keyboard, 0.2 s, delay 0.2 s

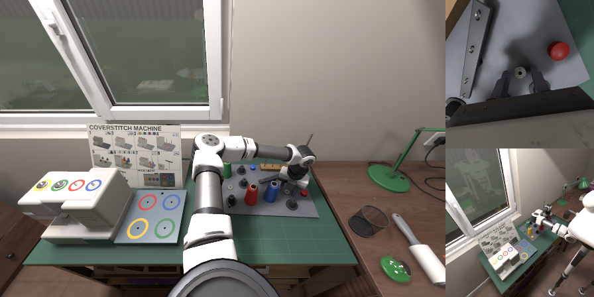R 295 639 420, 0 100 -1, 87 0 -50, 44. Base. Head 0 42. Camera 659, 0 67 74, 100 0 0

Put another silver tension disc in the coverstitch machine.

> x10
